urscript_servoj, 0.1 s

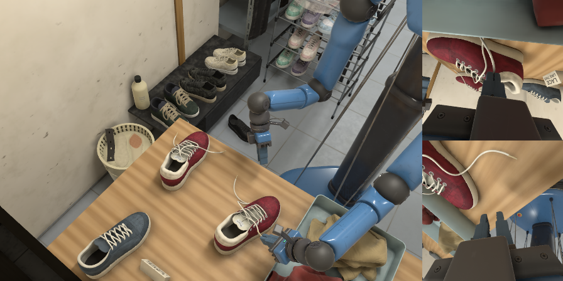R joints 4 0 114 28 -105 30, 453 -138 920, 13 45 -88, -38 -80 -46, 16. L joints 4 31 66 43 -90 99, 643 105 926, 13 -67 -73, 98 19 0, 1. Torso joints 720. Base. Camera 1045 342 2039, -35 -47 -81, -82 57 2
servoj([0.0626, 0.0058, 1.9877, 0.4901, -1.8397, 0.5293]) # right
rq_move(212) # right
servoj([0.0730, 0.5324, 1.1510, 0.7485, -1.5749, 1.7329]) # left
rq_move(253) # left
set_torso([0.720])
set_base([0.000, 0.000, 0.0000])

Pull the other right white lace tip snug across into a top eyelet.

servoj([0.0636, 0.0052, 1.9885, 0.4905, -1.8400, 0.5283]) # right
servoj([0.0559, 0.5266, 1.1814, 0.7020, -1.5790, 1.8105]) # left
rq_move(255) # left
